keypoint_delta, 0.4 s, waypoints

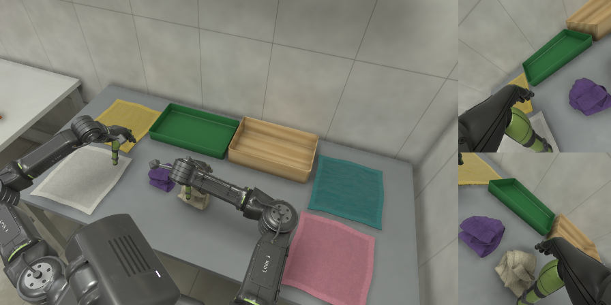R -97 878 642, -1 100 0, 29 1 96, 96, tips 15 -12 123, 21 106 124, 4 106 125, -12 106 121, -28 104 102. L -357 833 749, 0 100 -1, -32 -1 -95, 96, tips 15 12 123, 21 -106 124, 4 -106 126, -13 -107 121, -28 -104 102. Base. Camera 972, 2 74 67, 100 -3 0

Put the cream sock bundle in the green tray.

R495520514501500500501500500t500501501i500500500m500500500r500500500l500500500 L500500500t501500500i500500500m500500500r500500500l501500499 B500500500
